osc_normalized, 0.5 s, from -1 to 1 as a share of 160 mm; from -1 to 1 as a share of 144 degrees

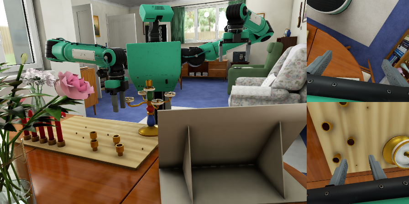R 584 -107 179, -1 0 -100, -96 28 1, 46. L 352 406 344, 0 0 -100, 0 100 0, 110. Base. Camera 1427 134 427, -96 -11 -26, -10 99 -5

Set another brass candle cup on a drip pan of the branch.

[0.093, -0.085, -0.476, 0.000, -0.002, 0.079, 0.16, 0.000, 0.000, 0.000, 0.000, 0.000, 0.000, -1.00, 0.000, 0.000, 0.000]
